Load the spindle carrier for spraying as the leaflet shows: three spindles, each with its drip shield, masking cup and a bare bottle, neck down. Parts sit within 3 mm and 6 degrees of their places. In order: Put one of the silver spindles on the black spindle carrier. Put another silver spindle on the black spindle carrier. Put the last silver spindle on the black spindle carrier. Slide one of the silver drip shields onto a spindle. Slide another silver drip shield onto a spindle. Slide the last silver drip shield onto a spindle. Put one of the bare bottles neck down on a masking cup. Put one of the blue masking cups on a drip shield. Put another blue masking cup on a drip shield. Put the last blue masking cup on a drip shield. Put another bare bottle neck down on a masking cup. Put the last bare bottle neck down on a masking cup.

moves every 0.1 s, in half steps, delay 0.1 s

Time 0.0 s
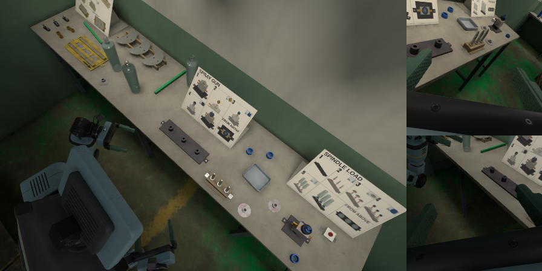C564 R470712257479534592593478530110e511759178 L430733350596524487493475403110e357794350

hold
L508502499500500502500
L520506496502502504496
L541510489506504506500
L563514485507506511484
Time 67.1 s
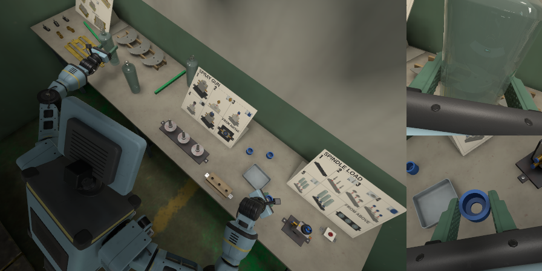C564 R594754292563571530543500410039e526740211 L368750522543500590590500457072e323736399

R426470578500486500500
R424472576500486500500
R422472576500486500500
R420474574500486502500e509496557
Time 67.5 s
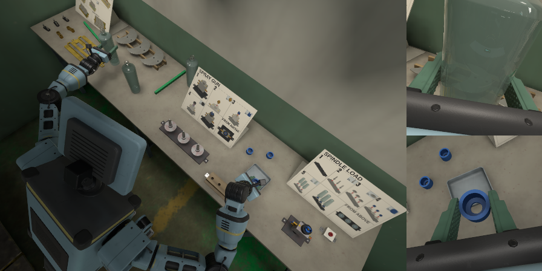C564 R577747310560571537552500415039e529741222 L368750522543500590590500457072e323736399

R416476574500486502500e507494559
R416478574500484500500e505496561
R416482572500484500500e503498564
R412482571500484500500e501494568
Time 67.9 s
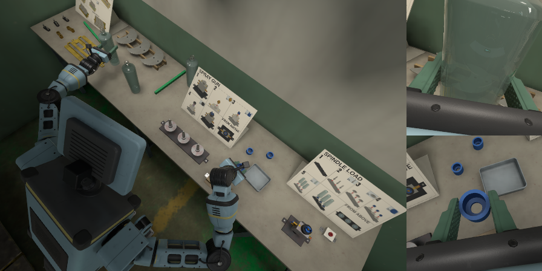C564 R559742326555572543562500421039e531740236 L368750522543500590590500457072e323736399

R412484569500484500500
R412486569500484500500
R410490569502484500500
R410494569502482498500
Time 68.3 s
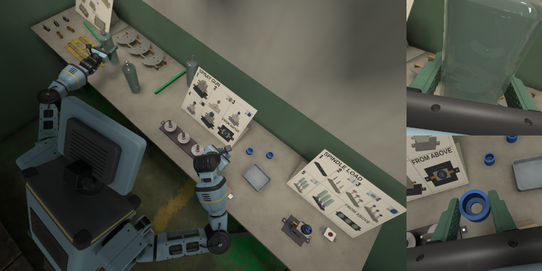C564 R540739342549572549571500429039e530739251 L368750522543500590590500457072e323736399

R410494567502482498500
R410496567502482500500
R410502569502482500500
R410504571502482500500
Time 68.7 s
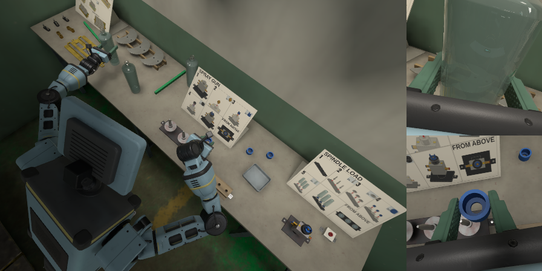C564 R520738357543571556579500439039e526738267 L368750522543500590590500457072e323736399

R410506571502482498500
R412510569502482498500
R412514569502480498500
R412518569502480500500
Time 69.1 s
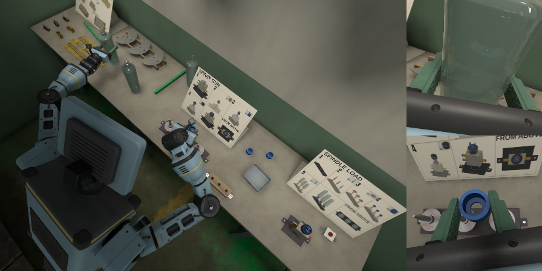C564 R500739373536570562587500450039e518738283 L368750522543500590590500457072e323736399

R414524567502480500500
R417532566504480498500
R425544560504480498500
R436550551504482500500
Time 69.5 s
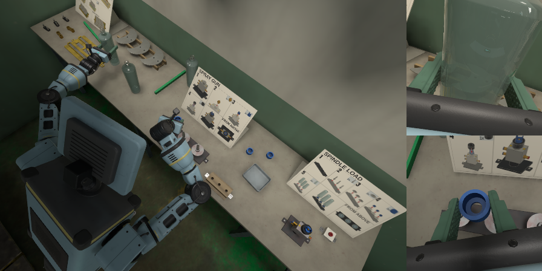C564 R481745388526569568593500464039e508739295 L368750522543500590590500457072e323736399

R451552540504484500500 L500496498
R466550527502488500500
R483538513502494500500
R494524504502496500500
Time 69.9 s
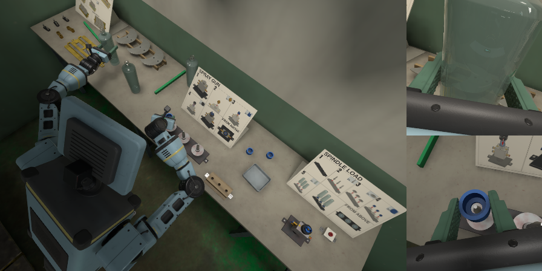C564 R470756397518568571597500475039e502745300 L368750522543500590590500457072e323736399

R500510500500498500500
R500502498
hold
hold
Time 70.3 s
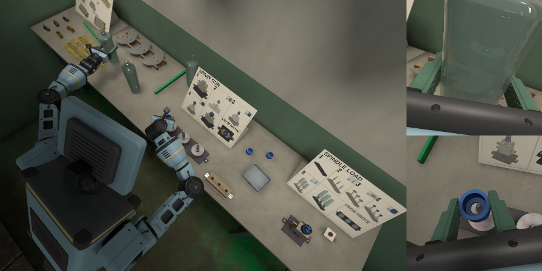C564 R469759398517567572597500477039e502747300 L368750521543500590590500457072e323736399

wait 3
R500498500
hold
hold
R500498498
hold
R502500500
hold
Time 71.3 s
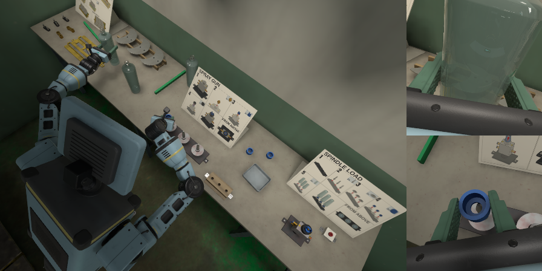C564 R469759398517567572597500477039e502747300 L368750521543500590590500457072e323736399

R502500502
R504502504
R504506506502502500500
R504514506
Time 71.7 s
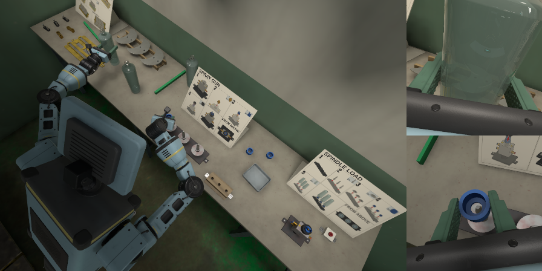C564 R470759399517567572597500476039e502747300 L368750521543500590590500457072e323736399

R502520504
R502526500
R502534498e505514492
R500542498e502516494
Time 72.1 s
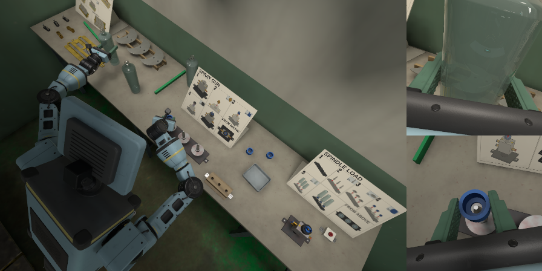C564 R470765400518567572597500476039e502750300 L368750522543500590590500457072e323736399

R500544500
R500546500
R500544498
R502534498
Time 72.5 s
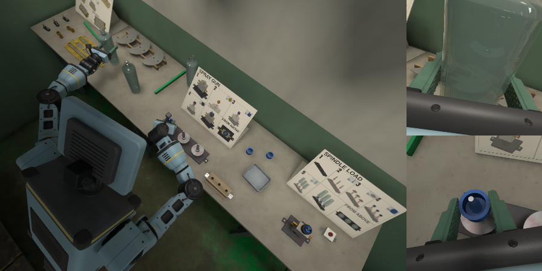C564 R470775400518567572597500476039e502754298 L368750522543500590590500457072e323736399

R500524498
R500512500
R500506498500500500522
R500502498
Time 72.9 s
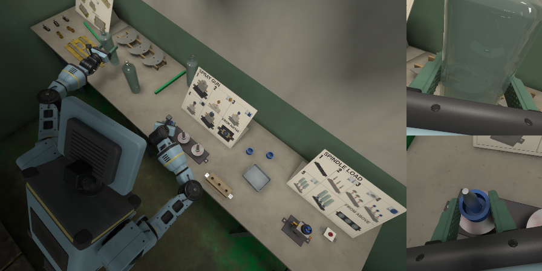C564 R470779400518567572597500476039e501757297 L368750522543500590590500457072e323736399

hold
hold
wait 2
R498494494
R497490488
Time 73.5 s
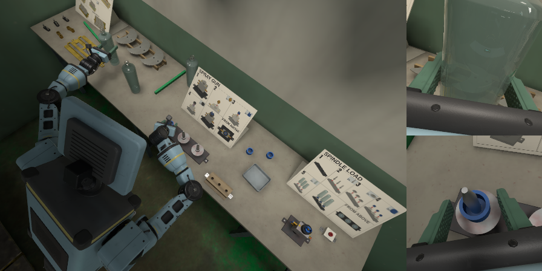C564 R470779400518567572597500476061e502758297 L368750521543500590590500457072e323736399

R496480480
R494472471
R497460460498502500500
R504448452498506500500
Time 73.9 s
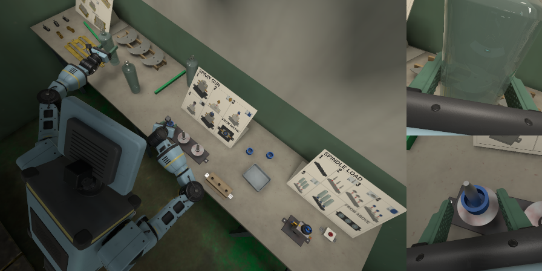C564 R469775395518567572597500476061e503757296 L368750521544500590590500456072e323736399

R520440449500508500500
R538438449498510500500
R562440453498510500500
R578446456498512500503
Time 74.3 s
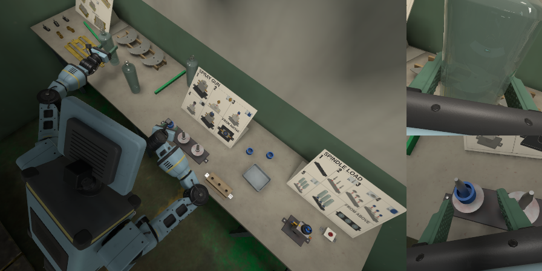C564 R473763385522567571596500471061e509751292 L368750521544500590590500456072e323736399

R592454457498514502500e542470451
R598464458498512502500
R600472456498512500500
R600478452498514500500
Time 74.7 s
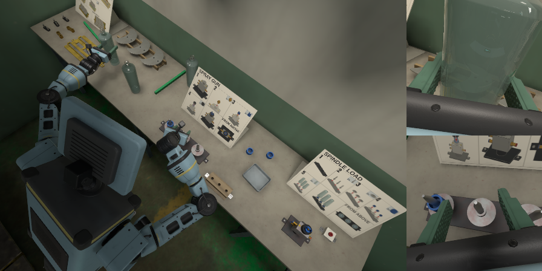C564 R493753376528568568592500462064e518746281 L368750521544500590590500456072e323736399

R600484450498514500500
R600492448498514500503
R598504450498514500500
R594518451500514502500
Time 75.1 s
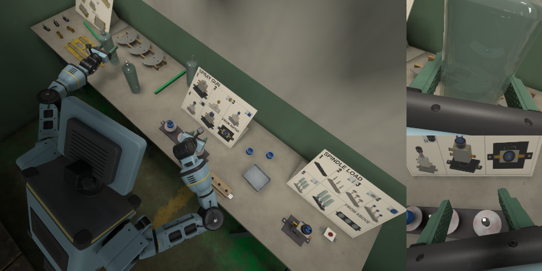C564 R515749365534569563588500453067e525744268 L368750521544500590590500456072e323736399

R577540460500514502500
R563558471498514500500e505520456
R541578483498516500500e500528472
R527588492500516500500e495536484
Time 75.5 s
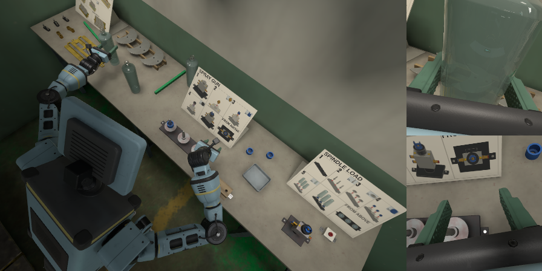C564 R532758356540570559583500444067e528748255 L368750521543500590590500457072e323736399

R516584495500514500500
R514566495500512500500
R512548495498508500500
R512528495500504500500
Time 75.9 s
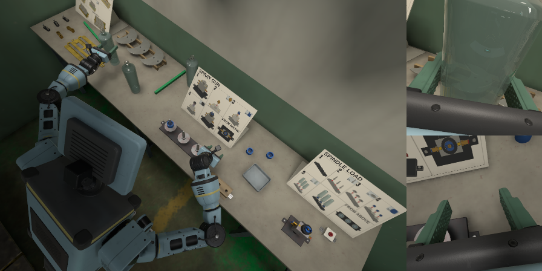C564 R537775355546571554576500435067e526755253 L368750521543500590590500457072e323736399

R506512496500502500500
hold
hold
B501500500
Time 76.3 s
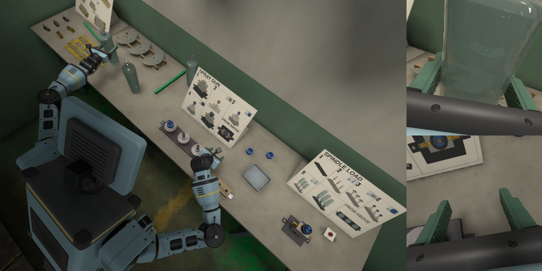C564 R538779354547571552575499434067e526757252 L368750521543500590590500457072e323736399

B508496500
B522489500
R506504500 B535482501
R510508503500500502500 B544478501
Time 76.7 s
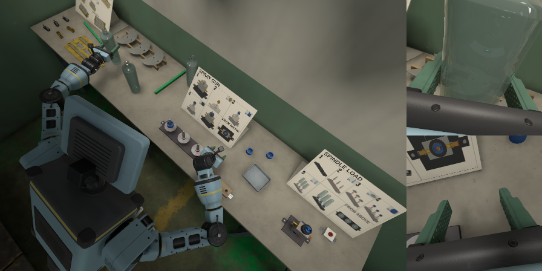C564 R543778357548570553575499434067e530757254 L373749524543500590590500457072e327736401

B546477501
B540480500
B528486500
B513494500
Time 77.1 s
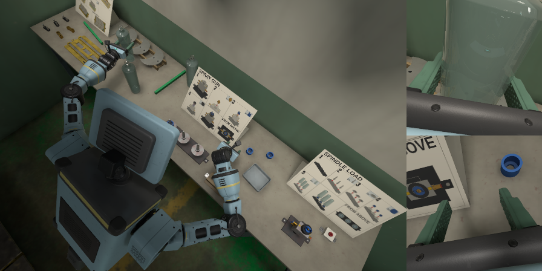C564 R564780365547571553575500434067e550757262 L394750532543500590590500457072e346736409

hold
hold
hold
hold
